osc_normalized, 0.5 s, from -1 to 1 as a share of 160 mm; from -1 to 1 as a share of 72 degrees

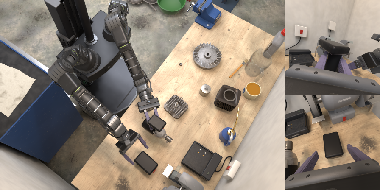R 669 -438 100, 64 -8 -76, -12 -99 0, 100. L 664 -284 181, 79 -62 -1, -62 -79 0, 34. Camera 810 -630 1525, -21 31 -93, 82 58 1

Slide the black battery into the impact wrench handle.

[0.146, -0.019, -0.178, 0.000, 0.000, 0.000, -0.82, 0.000, 0.000, 0.000, 0.000, 0.000, 0.000, 1.00]
